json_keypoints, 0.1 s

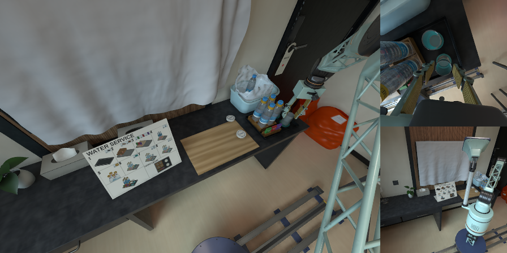R 1008 -35 99, 0 0 -100, 34 -94 0, 67. Base. Camera 49 245 820, 58 30 -76, 46 -89 0
{"arm": {"points": [1008.2, -35.0, 218.6, 993.7, 5.6, 98.5, 1023.0, -76.0, 98.7]}, "base": [0.0, 0.0, 0.000]}

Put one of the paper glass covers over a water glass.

{"arm": {"points": [1008.2, -35.0, 257.6, 993.7, 5.7, 137.5, 1023.0, -76.1, 137.6]}}
